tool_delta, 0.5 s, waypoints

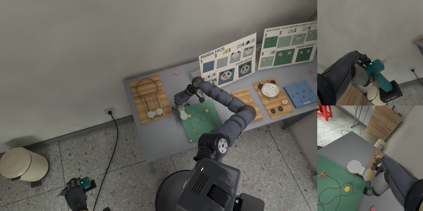R 125 1346 564, 4 99 -14, -94 -1 -34, 24, tips 16 20 107, 17 73 107, 6 45 62, -10 42 56, -22 42 51. L -376 1128 84, -26 83 50, 38 56 -73, 35, tips 16 -25 124, 21 -74 125, 4 -75 125, -13 -75 121, -27 -70 109. Base. Camera 1440, -1 92 40, 100 1 0

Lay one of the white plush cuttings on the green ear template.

R534458544510500432485t501507498i501493498m500500500r500499501l501500500 L500500499500500500486t503459481i499526493m501511497r500505499l500501500 B500500500
